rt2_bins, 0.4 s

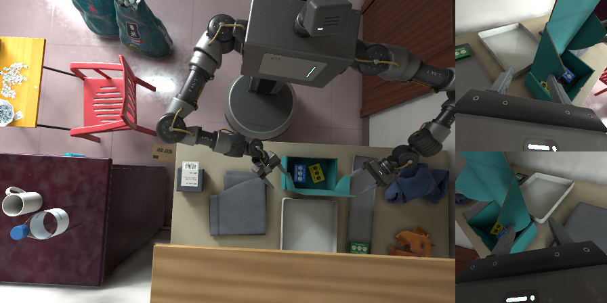R 540 57 173, 51 70 -50, 81 -59 0, 69. L 505 387 175, 65 -57 -50, -66 -75 -1, 68. Base. Camera 536 -162 1235, -7 -1 -100, -17 99 0

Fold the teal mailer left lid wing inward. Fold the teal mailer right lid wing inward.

0 134 138 128 127 128 183 95 136 120 128 128 128 72 96 128 128 128
